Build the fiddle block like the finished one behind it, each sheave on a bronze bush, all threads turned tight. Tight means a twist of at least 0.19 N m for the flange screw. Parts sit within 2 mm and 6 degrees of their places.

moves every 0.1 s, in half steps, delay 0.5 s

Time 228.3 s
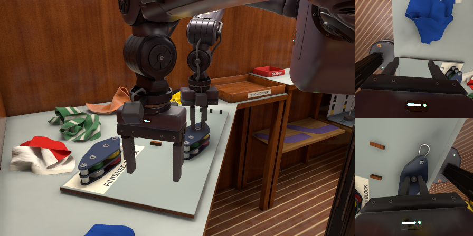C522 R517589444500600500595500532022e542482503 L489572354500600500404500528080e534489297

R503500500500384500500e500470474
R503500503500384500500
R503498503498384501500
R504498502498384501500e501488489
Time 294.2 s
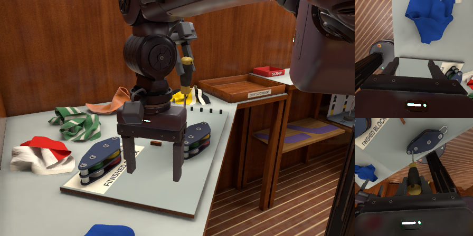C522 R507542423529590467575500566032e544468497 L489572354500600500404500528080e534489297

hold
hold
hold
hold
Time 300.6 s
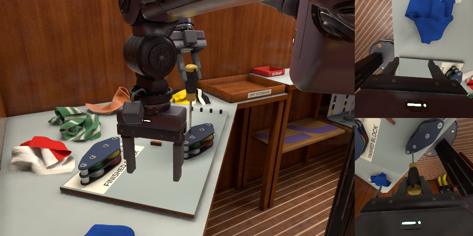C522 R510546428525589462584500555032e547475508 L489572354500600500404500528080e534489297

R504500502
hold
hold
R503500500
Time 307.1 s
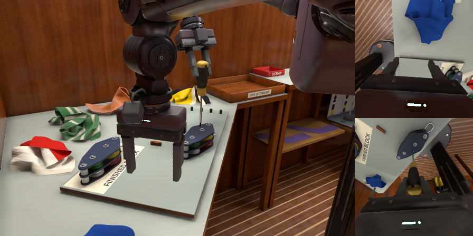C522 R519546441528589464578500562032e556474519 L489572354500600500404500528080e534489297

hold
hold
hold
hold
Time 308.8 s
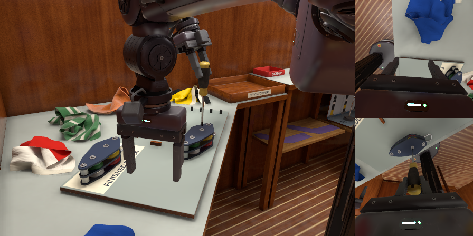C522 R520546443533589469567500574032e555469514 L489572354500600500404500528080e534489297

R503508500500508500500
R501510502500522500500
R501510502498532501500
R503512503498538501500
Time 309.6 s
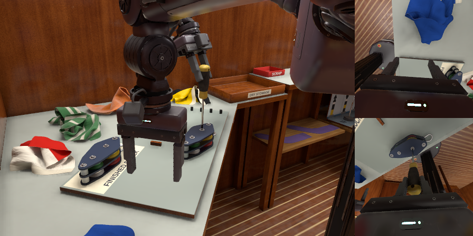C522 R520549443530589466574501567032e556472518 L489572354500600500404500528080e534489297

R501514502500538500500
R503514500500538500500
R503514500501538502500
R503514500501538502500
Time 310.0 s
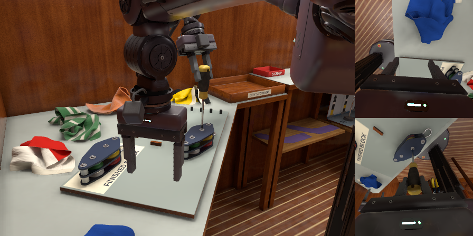C522 R520549443519589458590501544032e562477525 L489572354500600500404500528080e534489297

R501514502500538500500
R500514500500538500500
R500514500500540500500
R501514502500540500500
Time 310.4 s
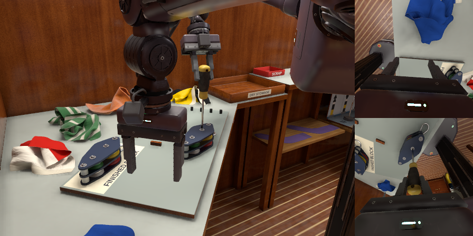C522 R520549443507589455598501518032e567481530 L489572354500600500404500528080e534489297

R501514502500540500500
R503514500501540502500
R502516499501540502500
R500516500500540500500
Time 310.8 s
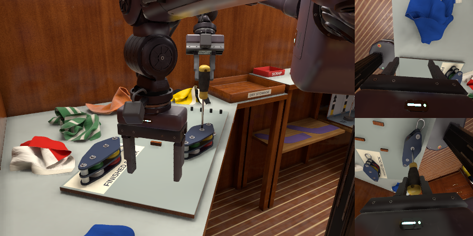C522 R520549443495589454600501490032e571484533 L489572354500600500404500528080e533489297

R500514503500532500500
hold
hold
hold
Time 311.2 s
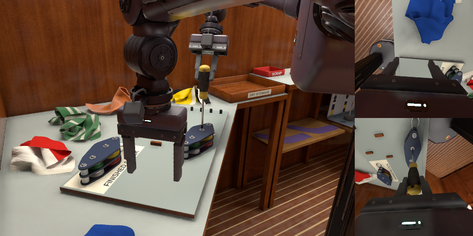C522 R520549443482589458593502463032e573485534 L489572354500600500404500528080e533489297

R501496502500496500500
R503490500500490500500
R505482503500480500500
R509476508501468502500
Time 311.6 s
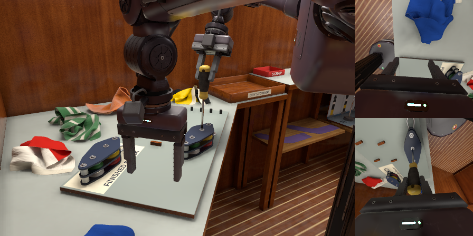C522 R520549443476589461586501449032e573485534 L489572354500600500404500528080e533489297

R514482517501444502500
R519492523500422500500
R519498526499412498500e481482487
R519500526500410500500e466470474
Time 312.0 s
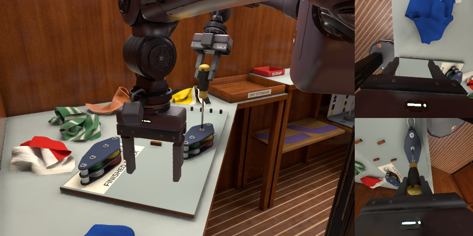C522 R520547443480589459590501457032e574485534 L489572354500600500404500528080e534489297

R519500523501410502500e457456463
R520502522501412502500e458430449
R516504520498428501500e467428447
R511506517498448501500
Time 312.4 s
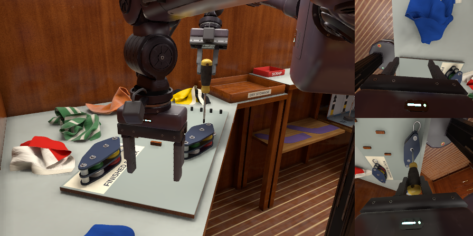C522 R522545447499589454600501500032e573482533 L489572354500600500404500528080e534489297

R506504511501472502500
hold
R503500503
hold
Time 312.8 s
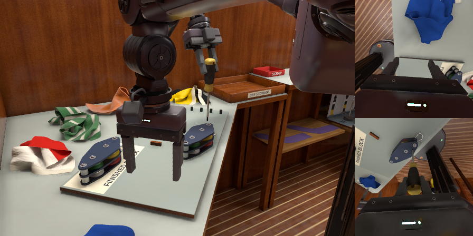C522 R526546452528589464579501562032e565470524 L489572354500600500404500528080e534489297

hold
hold
hold
hold
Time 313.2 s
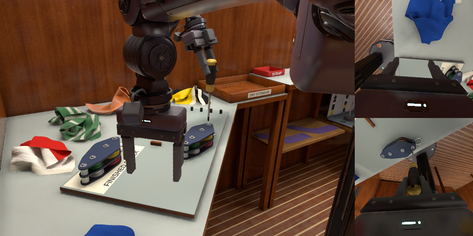C522 R527546453533589469566501575032e563467521 L489572354500600500404500528080e534489297

R504504502499502498500
R504512502499508498500
R503514503498508501500
R503510503498504501500
R503508500
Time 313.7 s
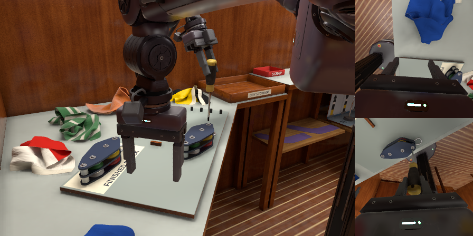C522 R527546453533589469566501575032e563467521 L489572354500600500404500528080e534489297

R504510499
R503512500500508500500
R503514500500524500500
R503516500500534500500
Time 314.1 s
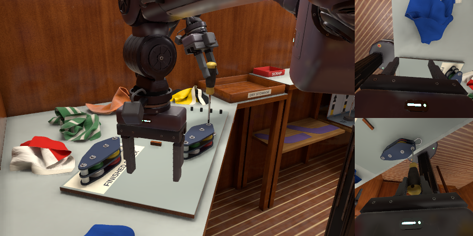C522 R527549454532589467570501572032e564470523 L489572354500600500404500528080e534489297

R504518502498536501500
R504518502498536501500
R503518500500538500500
R503518497500538500500
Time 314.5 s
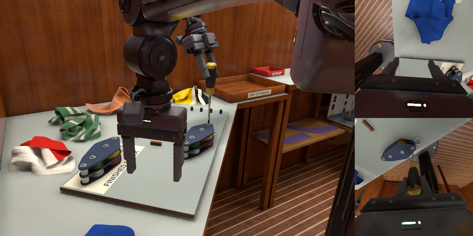C522 R527549453530589465576501566032e565471525 L489572354500600500404500528080e534489297

R504518499500538500500
R504518499500538500500
R503516500500538500500
R503516500500538500500
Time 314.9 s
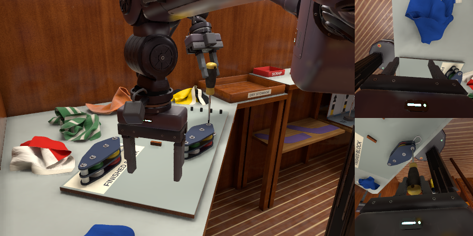C522 R526549454519589458591501542032e572476531 L490572354500600500404500528080e533489297

R503516500500538500500
R504518499502538499500
R503518497502538499500
R503518500500538500500
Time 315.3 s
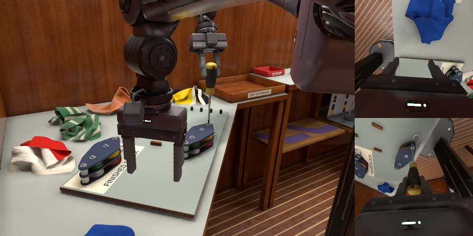C522 R526549454505589454599501512032e579480536 L490572354500600500404500528080e533489297

R503518500500538500500
R503518500502538499500
R503520500502540499500
R503520500500540500500
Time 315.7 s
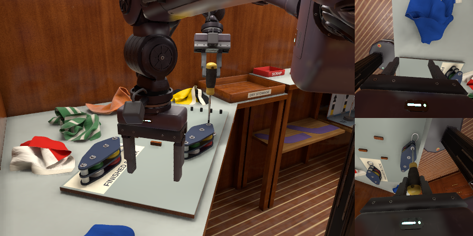C522 R526549453493589454599501488032e584483538 L490572354500600500404500528080e533489297

R503520500500540500500
R501518502500532497500
hold
R503518500
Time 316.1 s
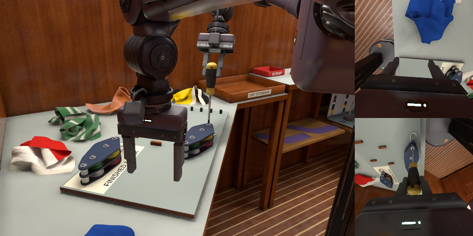C522 R526549453481589458592501461032e588485540 L489572354500600500404500528080e533489297

hold
hold
R503502500500498500500
R503506500
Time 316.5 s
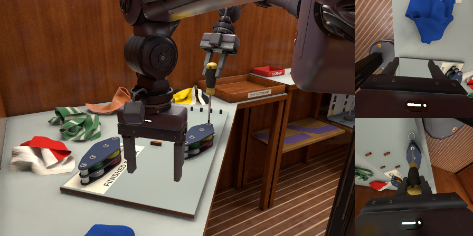C522 R526549453473589462583501444032e588485540 L489572354500600500404500528080e533489297

R503502500502496499500
R506496501500494500500
R506484501500492500500
R506476501500492500500
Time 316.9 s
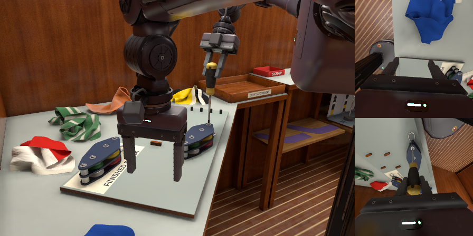C522 R526549453474589462583501445032e588485540 L489572354500600500404500528080e533489297

R504482499
R503494500500498500500
hold
hold
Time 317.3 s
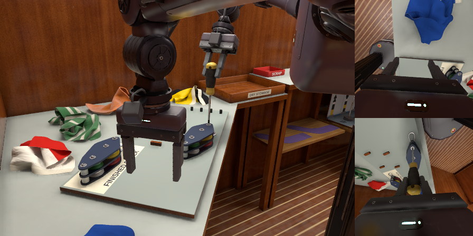C522 R526548453475589461586501448032e589485540 L489572354500600500404500528080e534489297

hold
hold
hold
hold
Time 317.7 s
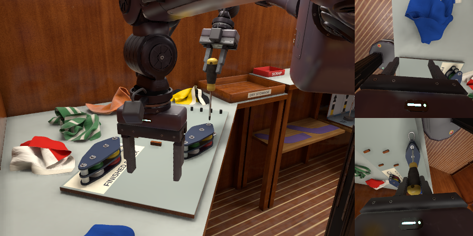C522 R526546453477589460587501450032e589484540 L489572354500600500404500528080e534489297

hold
R497494518504486499500
R489488540510468497500
R480486565515452496500
R476488581519438495500e472458481
R474496583524430501500e470430470
R475502574528426509500e474418462
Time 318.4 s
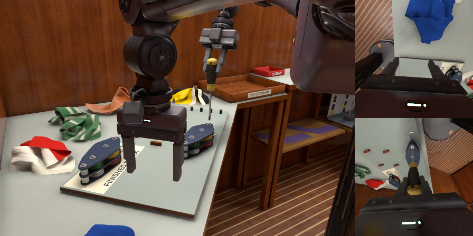C522 R526545455479589461589501454032e589484540 L489572354500600500404500528080e534489297

R479506566529426517500e481436467
R481510559530424522500e487460477
R480516558530422524500
R478518559530422524500
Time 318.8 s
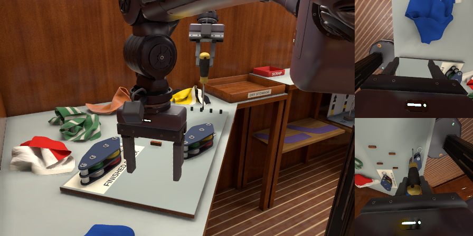C522 R520543471497595468600502498032e584475536 L489572354500600500404500528080e534489297

R477520557529422523500
R476522556529422523500
R474526554526424525500
R473530550520424528500e539544533
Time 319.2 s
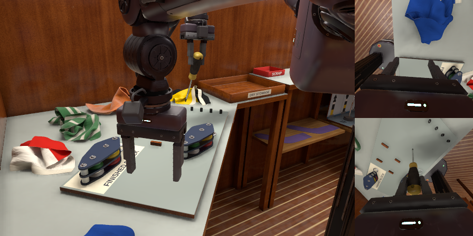C522 R514546486494599491579511561032e582465531 L489572354500600500404500528080e534489297

R473534543505424532500e563586549
R474540541492422535500e586600549
R477548542486422537500e582590531
R479550538485424538500e558568515
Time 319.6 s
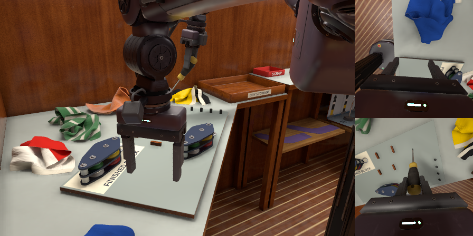C522 R509551497479598503536505593032e585467533 L489572354500600500404500528080e534489297

R479548535486424537500e526546507
R480548532486422537500e486532501
R484550528485424535500e456528500
R489552527484430534500e430522493
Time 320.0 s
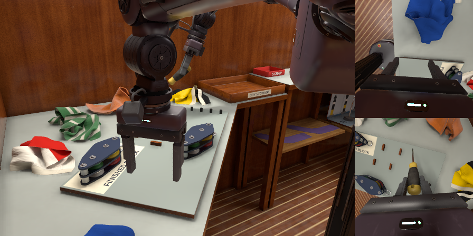C522 R503561506459589482477509597032e601486542 L489572354500600500404500528080e534489297

R490564529477446526500
R488574530475460517500
R491574528477470513500
R495562519480476511500
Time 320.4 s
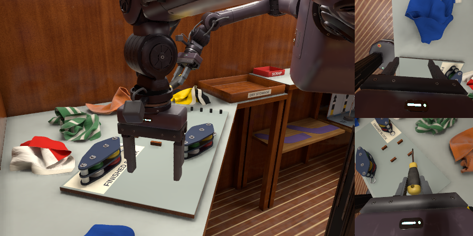C522 R498572514458573447425505566032e601494543 L489572354500600500404500528080e534489297

R500546510488484507500
R501532504495492504500
R503524503498498501500
R503522500
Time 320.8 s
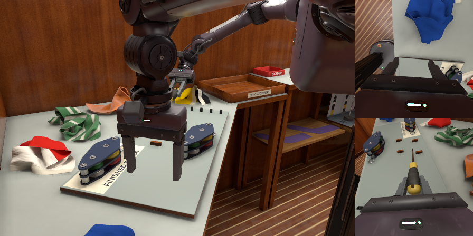C522 R496588521470556423407501537032e580504538 L489572354500600500404500528080e534489297

R502512499
hold
R500498500
hold
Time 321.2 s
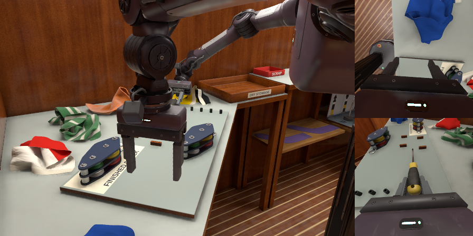C522 R495597522475550417404500528032e572514533 L489572354500600500404500528080e534489297

hold
hold
hold
R503496497
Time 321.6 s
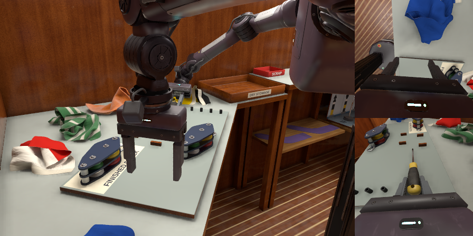C522 R495599522475550417404500529032e571516532 L489572354500600500404500528080e534489297

hold
hold
hold
R502498499500500500528
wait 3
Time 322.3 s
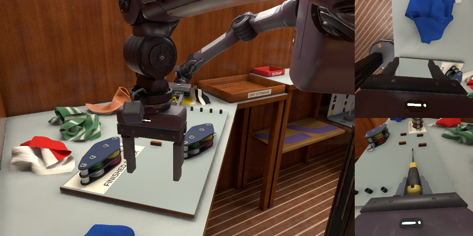C522 R495599522475550417404500529032e571516532 L489572354500600500404500528080e534489297

hold
hold
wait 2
R504486502
R506464511
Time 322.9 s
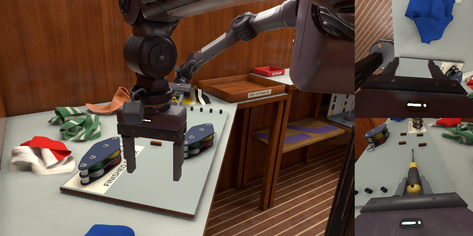C522 R495599522475550417404500529049e571516532 L489572354500600500404500528080e534489297

R508438519
R510418525
R510406525
R510402522
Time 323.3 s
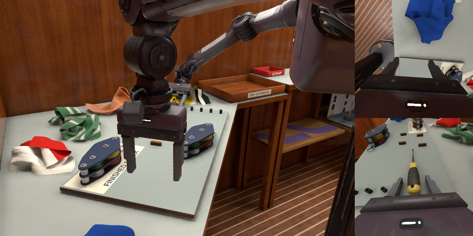C522 R495599522475550417404500529060e572515533 L489572354500600500404500528080e534489297

R509410518
R507428515
R505454509
R503480503
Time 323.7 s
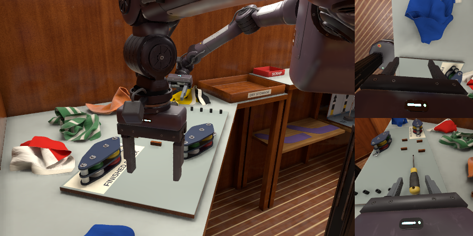C522 R497582528475550417404500529060e577504537 L489572354500600500404500528080e534489297

hold
hold
R503498497
hold
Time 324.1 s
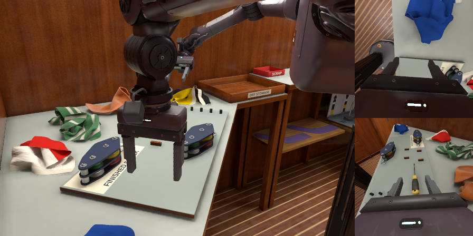C522 R498567531475550417404500529060e580494538 L489572354500600500404500528080e534489297

hold
hold
hold
hold
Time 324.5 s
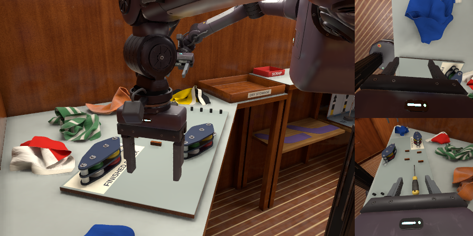C522 R498566532475550417404500529060e580494538 L489572354500600500404500528080e534489297

hold
hold
hold
hold
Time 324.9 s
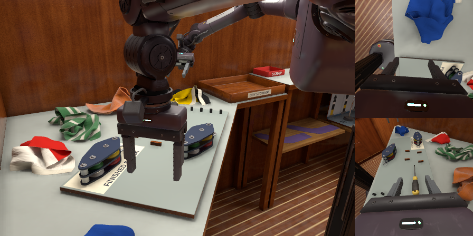C522 R498566531475550417404500529060e580494538 L489572354500600500404500528080e534489297

hold
hold
hold
hold
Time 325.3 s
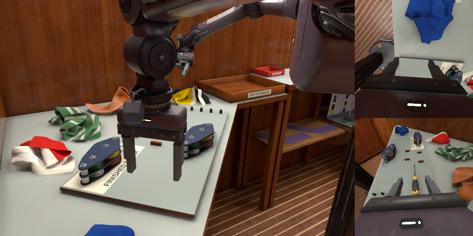C522 R498566532475550417404500529060e580494538 L489572354500600500404500528080e534489297

done
